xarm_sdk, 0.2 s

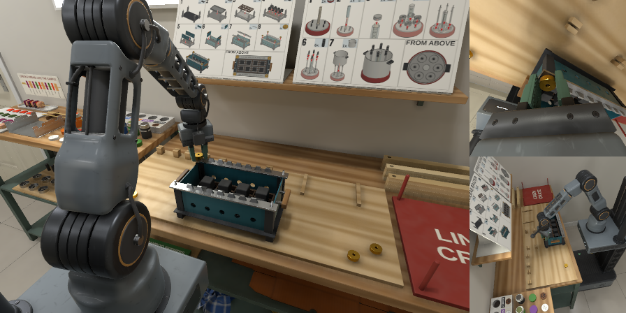R 484 71 148, 1 0 -100, 67 -75 0, 27. Base. Camera -120 -298 560, 79 32 -52, 36 -93 -3
arm.set_servo_cartesian([484.2, 71.3, 148.1, 179.8, -0.2, 41.8])
arm.set_gripper_position(245)
base.move(0.0, 0.0, 0.0)

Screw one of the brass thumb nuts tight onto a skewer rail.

arm.set_servo_cartesian([484.1, 71.4, 148.2, 179.7, -0.2, 13.5])
arm.set_gripper_position(144)
